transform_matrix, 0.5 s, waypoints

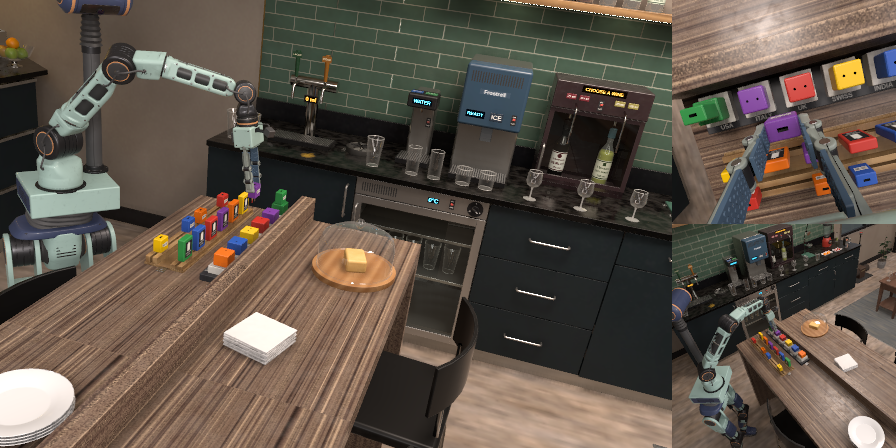R 423 472 176, 14 10 -99, 63 -77 1, 39. Base. Camera 2030 -442 842, -73 57 -39, 57 81 12
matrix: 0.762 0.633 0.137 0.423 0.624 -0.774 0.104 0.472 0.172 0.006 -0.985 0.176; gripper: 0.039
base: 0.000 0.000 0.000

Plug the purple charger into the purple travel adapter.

matrix: 0.766 0.626 0.149 0.423 0.615 -0.780 0.113 0.535 0.187 0.005 -0.982 0.158; gripper: 0.000
